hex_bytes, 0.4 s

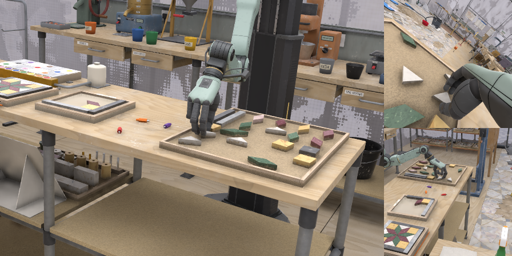R 78 493 1542, -1 100 -3, -45 -3 -89, 34, tips 20 29 149, 30 82 150, 8 83 150, -14 49 80. Base. Camera 535, 2 31 95, 100 -8 0

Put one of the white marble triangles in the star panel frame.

8017FD84F800800800B3F800800800800800800800800800800800800800800800
